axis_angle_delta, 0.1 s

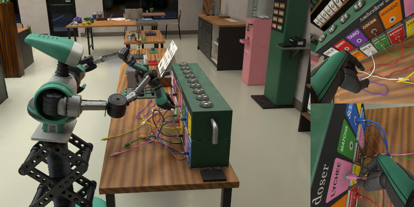R 645 62 199, 65 35 -68, -10 -84 -53, 0, tips 15 37 125, 16 57 127, 6 44 74, -10 40 66, -21 39 60. L 471 330 263, 0 0 -100, -98 -18 0, 13, tips 15 -27 124, 15 -67 126, 6 -44 74, -10 -40 66, -21 -39 60. Base. Camera 452 -1653 875, 5 93 -36, 100 -6 -2

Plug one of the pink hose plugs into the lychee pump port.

right position: 0.0 0.0 0.0; thumb: 0.2 1.7 -0.6; index: 0.4 -1.9 -0.7; middle: 0.0 0.0 -0.3; ring: 0.0 0.0 -0.3; little: 0.1 0.0 -0.3
left position: 0.0 0.0 0.0; gripper: 1.3; thumb: 0.0 0.1 0.0; index: 0.0 0.0 0.0; middle: 0.0 0.0 0.0; ring: 0.0 0.0 0.0; little: 0.0 0.0 0.0
base: 0.0 0.0 0.0
